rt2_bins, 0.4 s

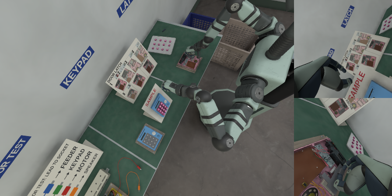R 508 -107 23, -1 -4 -100, 100 0 -1, 7, tips 15 25 90, 15 50 90, 6 37 54, -8 35 49. L 491 352 284, 50 15 -86, -86 20 -46, 11, tips 13 -23 104, 12 -56 105, 5 -36 62, -8 -34 55. Base. Camera 268 663 1093, 33 -24 -91, -86 -48 -19

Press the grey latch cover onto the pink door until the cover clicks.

0 128 128 134 128 128 128 233 128 124 128 128 132 128 128 128 128 128 128 128 129 128 128 128 128 128 222 128 128 128 128 128 128 128 128 128 128 128 128 128 128 128
